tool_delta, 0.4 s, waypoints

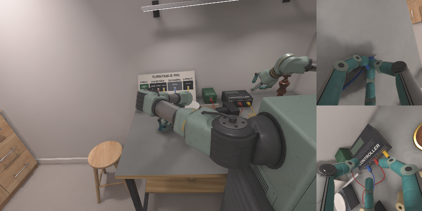R 549 440 859, -11 75 66, 12 67 -74, 44, tips 0 -30 147, 26 15 147, -26 15 147. L -38 610 750, -59 81 1, -81 -59 1, 5, tips 0 7 143, 11 -3 145, -12 -3 145. Base. Camera 629, -5 51 86, 99 10 0

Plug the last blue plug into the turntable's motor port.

R501500500499500500501t500500500i500500500m500500500 L501518474501500500505t500487493i472510480m527510481 B500499500
